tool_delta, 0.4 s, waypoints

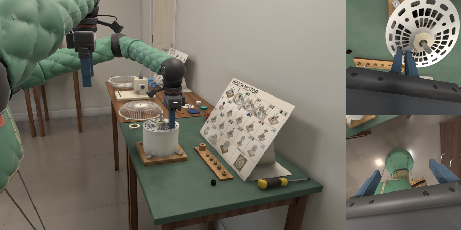R -224 171 732, 0 100 0, 22 0 -98, 110. L 6 402 966, 0 100 0, -18 0 98, 8. Camera 540, 1 35 94, 100 -3 0

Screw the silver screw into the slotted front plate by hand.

R500500500500500500500 L500501500500500578492
